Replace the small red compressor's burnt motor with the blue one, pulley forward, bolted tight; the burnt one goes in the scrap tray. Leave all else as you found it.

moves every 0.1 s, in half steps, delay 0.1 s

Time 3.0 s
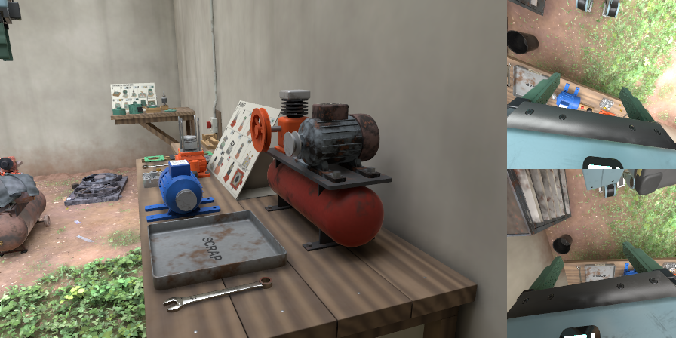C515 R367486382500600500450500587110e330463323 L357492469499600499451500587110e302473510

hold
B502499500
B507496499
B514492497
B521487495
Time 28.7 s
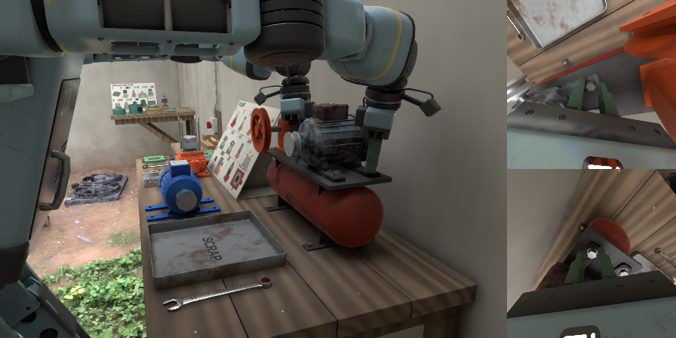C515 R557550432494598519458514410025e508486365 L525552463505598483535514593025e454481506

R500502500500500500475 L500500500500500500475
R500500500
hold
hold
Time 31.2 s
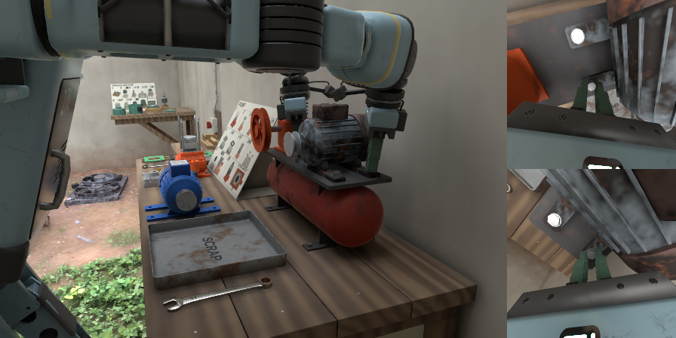C515 R557549432494598518511483598014e508489365 L526551463506598484496484401014e456470502

R500502502507398483511 L496502502492396519511
R500502502507436489500 L496502502495436512500
R500502502502476496500 L498500500498478504500
hold
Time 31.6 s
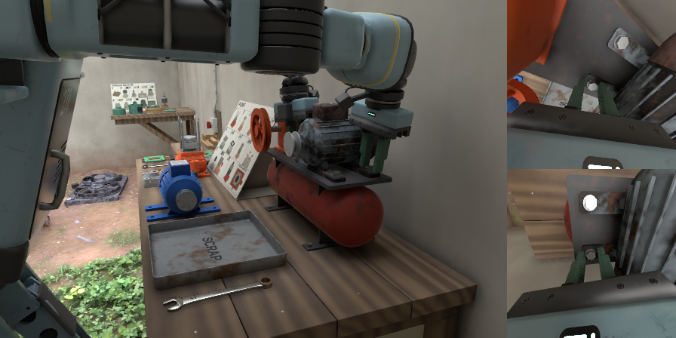C515 R557550432494598518446481582025e508490365 L525552463505599484560484421025e456466500

L498498502
hold
R500500500500508500500 L500500502500504496500
R500500500497546508500 L500500502501542490500
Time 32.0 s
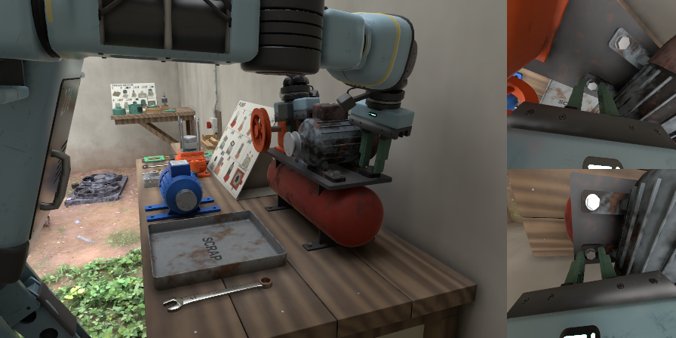C515 R557550432494598518444482581025e508490365 L525552463504599484561485422025e457466499

R500500500497588516500 L502498500503586484500
R500500500495606518500 L502500500505606482500
R500500498492610519500e500490498 L500500500508610481500
R500500500494610520500 L500500498508610481500e497510508
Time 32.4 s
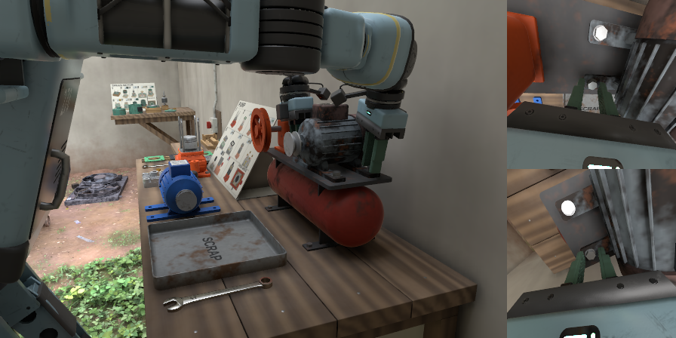C515 R557550432494598519495481598025e508490365 L525552463505599483512483402025e456469502

R500498502494610520500 L500500498505610482500
R500498500494610520500 L500500500505610482500
R500502500492612519500 L500502502507610483500
R500502500492610519500 L500502500507610483500
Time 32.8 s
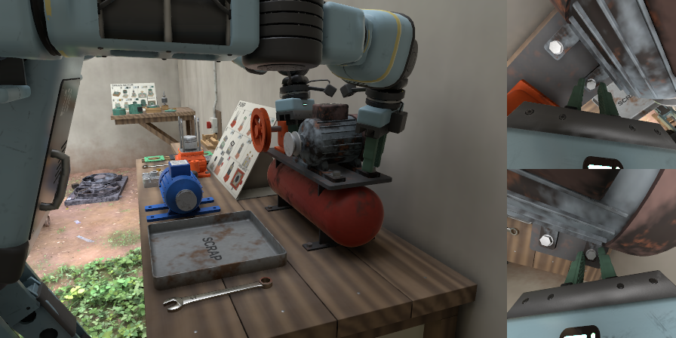C515 R557549432493598519571491570025e508488365 L525551463505598483434491425025e455473504

R500500500494610520500 L500500498506612480500e500508504
R500500500495610518500 L500500500505610482500
R500500500493610517500 L500498500507610483500
R500500500492610519500 L500502500507610483500
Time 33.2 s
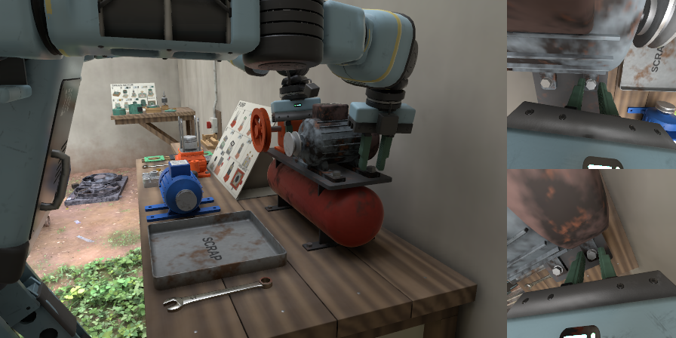C515 R557550432494598519600507496025e508488365 L525551463505598483400505498025e455475505

R500500500494610520500 L500500500506610480500
R500500500494612520500 L500500500505610482500
R500498500494610520500 L500500500507610483500
R500498500495610518500 L500502500507610483500e500506500
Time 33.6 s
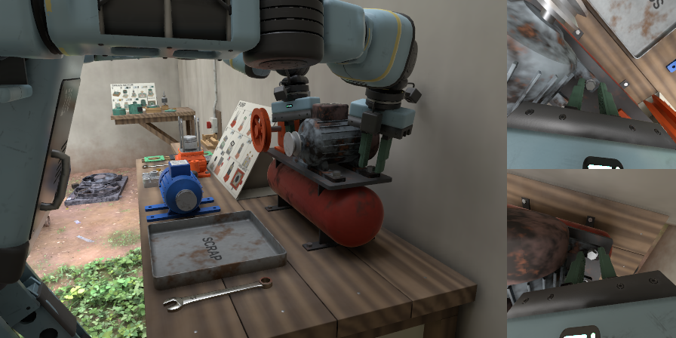C515 R557550432494598518562518424025e508487365 L525551463505598483432516571025e454479506

R500500500492610519500 L500500500508612481500
R500500500492610519500 L500498500508610481500
R500500500495602518500e500490502 L500502500507602485500
R500500500497564512500 L500502500505564490500
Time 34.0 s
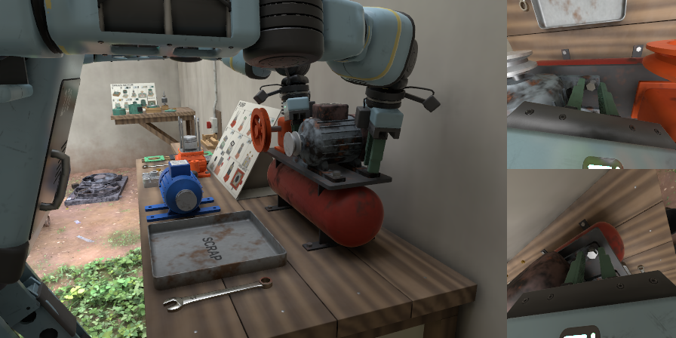C515 R557550432494598518484517403025e508487365 L525551463506598484509516598025e454481507

R500500500500524504500 L500500498500526496500
hold
R502500498500500500475 L500500500500498500475
L500500500
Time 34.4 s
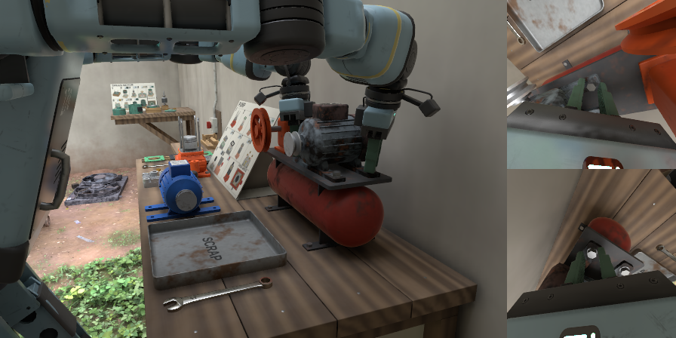C515 R557550432494598519456514411025e508485365 L525552463505598483538513592025e454482507

L500500500500500500500
hold
hold
hold
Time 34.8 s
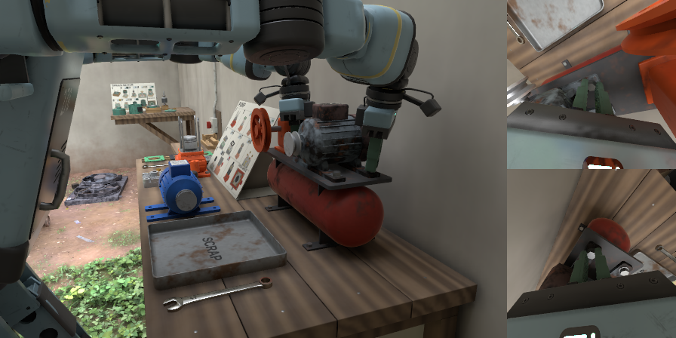C515 R557550432494598519456514411014e508486365 L525552463506599484537513592014e454482507

R500500502503454492500 L500500500495454508500
R500500502505408484500 L500500500493408515500
R500500502508390481500 L500500500492390519500e502486496
R500500502508392481500 L500500502493390517500
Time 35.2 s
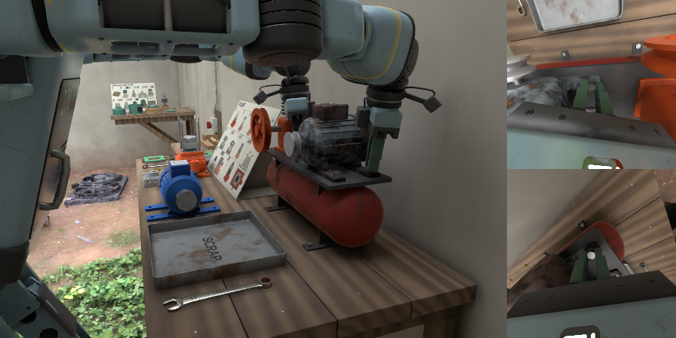C515 R557549432493598518499517402014e508486366 L525552463506599484494516598014e454481506

R500500502508390481500 L500500502493388517500
R500502502508388481500 L500500502491388517500
R500502502510390481500 L500500502491390517500
R500502502507390483500 L500500502492390519500e498484496
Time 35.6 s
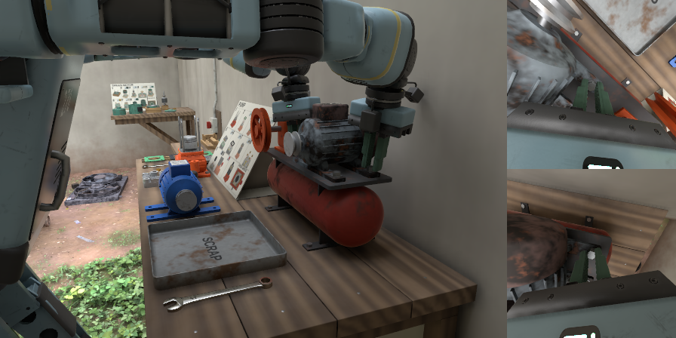C515 R557549432494598518573516434014e508487366 L525551463506598484422515561014e455479506

R500502502507390483500 L500500504492390519500
R500502502508388481500 L498502504492388519500
R500502502508388481500 L498502504495388518500
R500502502506390480500 L498502504494388520500e503480492
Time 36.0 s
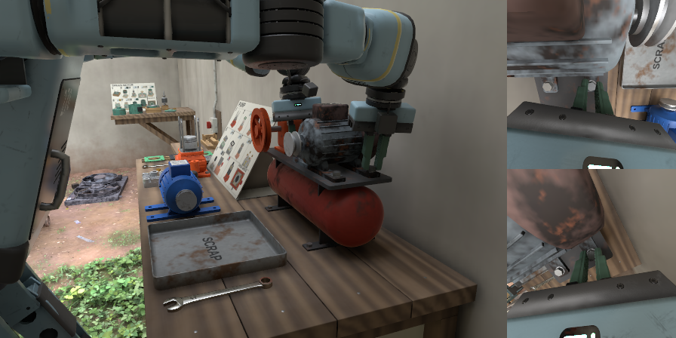C515 R557549432494598518599504510014e508488365 L525551463506598483402503483014e455476505

R500502502506390480500 L496502504494390520500
R500502502508388481500 L496500504492388519500
R500500502508390481500 L496500504492390521500
R500500502508388479500 L496500504492390521500
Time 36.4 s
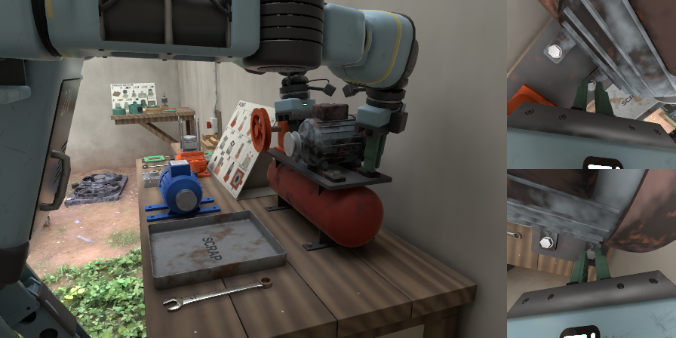C515 R557549432493598518560490579014e508489366 L526551463507598484446490417014e455472504

R500500502508388479500 L496500502492388521500
R500500502508388481500 L496500502492388521500e503482488
R500500502508390481500 L496500502492390519500
R500502502507398483511 L496502502493398517511
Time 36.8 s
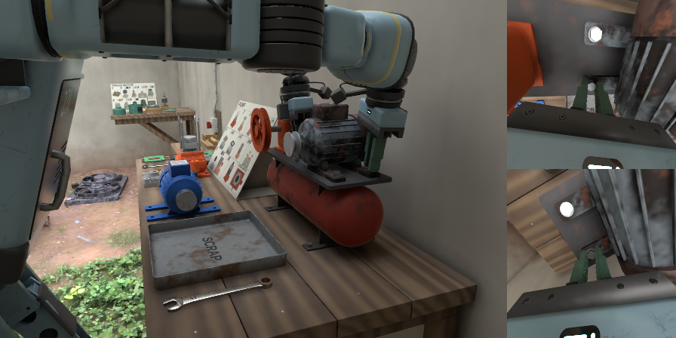C515 R557549432494598517480482596014e508489365 L526551463506599484527483405014e456469501

R500502502507436491500 L496502502495436512500
R500500502502476496500 L498500500498476506500
hold
L498500502
